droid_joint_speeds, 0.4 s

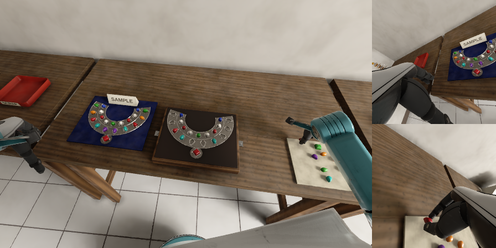R joints -7 34 12 109 4 -80 59, 374 -513 35, 1 -2 -100, 53 -85 2, 3, tips 15 33 124, 16 60 126, 6 44 73. L joints 53 70 -57 138 38 -90 81, 412 302 199, 2 1 -100, -94 -34 -2, 96, tips 15 12 123, 21 -106 124, 4 -106 125. Torso joints 366. Base. Head -12 53. Camera 121 -15 594, 59 -13 -80, -21 -98 0

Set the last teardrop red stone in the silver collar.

[0.14, -0.08, -0.17, 0.19, -0.13, -0.31, 0.06, 1.00, 0.000, 0.000, 0.000, 0.000, 0.000, 0.000, 0.000, 0.000, 0.000, 0.00, 0.00, 0.00, 0.00, 0.00, 0.00, 0.00, 0.00, 0.000, 0.000, 0.000, 0.000, 0.000, 0.000, 0.000, 0.000, 0.000, 0.000, 0.000, 0.000, 0.000, 0.00, 0.00]
